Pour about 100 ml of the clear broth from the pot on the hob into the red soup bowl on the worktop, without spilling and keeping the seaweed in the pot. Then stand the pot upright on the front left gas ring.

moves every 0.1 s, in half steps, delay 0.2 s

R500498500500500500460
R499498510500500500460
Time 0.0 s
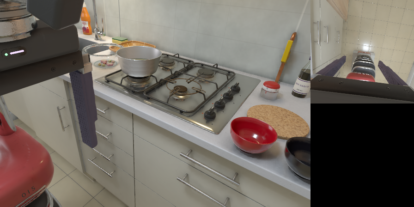C531 R467555296501600500440500420128

R499498525500500500460
R500500552
R500502581502500499500
R500502604502502499460
R499502612502502499460
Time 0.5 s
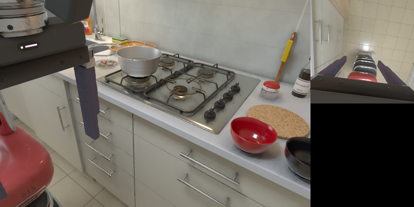C531 R468555309501600500440500420109

R499504614502500499460
R499504614504500499460
R499504614504502499460
R501504615505502497460
R499504614505500497467
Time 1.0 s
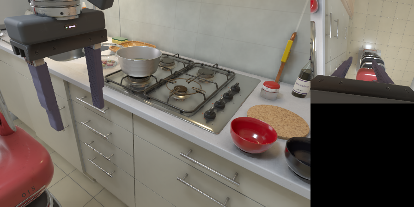C531 R468557336502600501439502421069

R499504614
R501504615504502499500
R501504615
R501504615505502497500
R501504615
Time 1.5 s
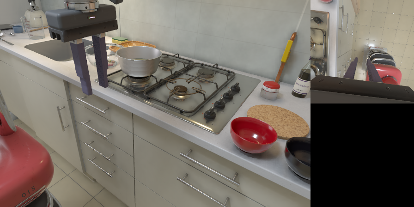C531 R468558366503600502438504421036

R501504615
R501506615504500499500
R500506616507502498500
R502506617
R503506615505502497500
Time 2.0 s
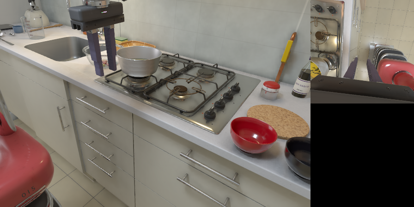C531 R468560399505600505438507422036

R503508615505502497500
R503508615507502498500
R503508615507502498500
R503508615505502495500
R503510615505502495500
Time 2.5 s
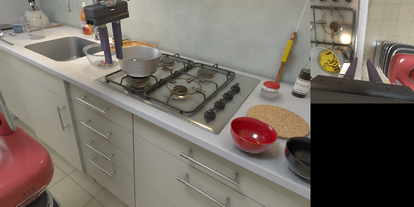C531 R469562426507599508436511424036

R502512609507502496500
R502514596509504496500
R502512573510504494500
R502512544507504496500
R502506523505502495500
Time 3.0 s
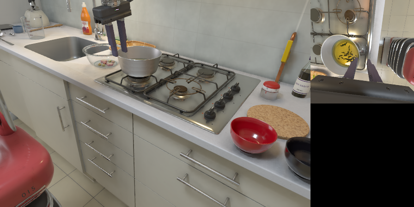C531 R469566451512599512435517426036

hold
hold
hold
hold
hold
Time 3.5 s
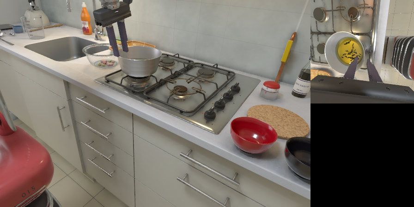C531 R469567454514598515435520427036

R502496501
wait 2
R501500498
R503508497
R503520497
R506538500
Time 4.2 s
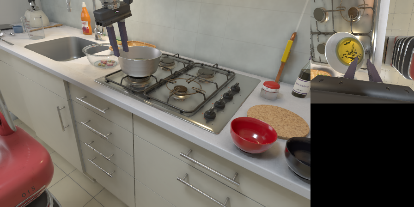C531 R470567454514598515435520427036

R508552500
R510554503
R507546504500500500488
R503532503
R501518502
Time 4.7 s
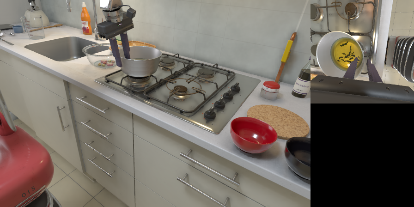C531 R472580455513598514435520427036

R501508502
hold
R500498500
R498496499500500500476
hold
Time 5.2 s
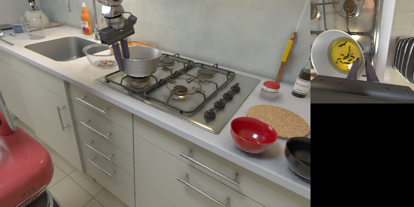C531 R472583455513598515435520427019

R500498500
hold
hold
hold
R501492498
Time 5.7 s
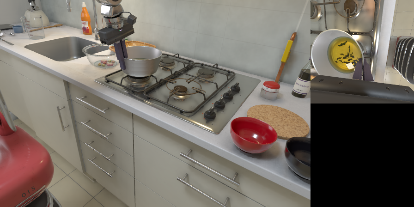C531 R472582455514598515435521427004

R501482498
R502464499
R503446503
R503436505505500495500
R501432502
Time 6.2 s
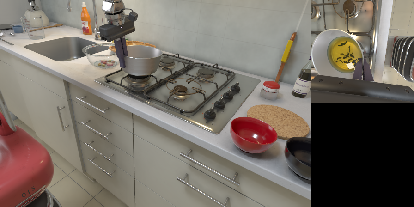C531 R472577455511599512434517427004

R502446501
R501464502
R501482502
hold
hold
